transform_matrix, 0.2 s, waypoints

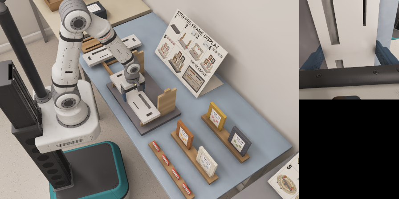R 372 34 80, 0 0 -100, -96 -28 0, 96. Base. Camera 205 -872 1252, 16 58 -80, 96 -27 0
matrix: 0.279 -0.960 0.001 0.372 -0.960 -0.279 0.000 0.034 0.000 0.000 -1.000 0.080; gripper: 0.096
base: 0.000 0.000 0.000

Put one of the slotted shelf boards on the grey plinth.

matrix: 0.279 -0.960 0.001 0.372 -0.960 -0.279 0.001 0.034 -0.001 -0.001 -1.000 0.069; gripper: 0.080
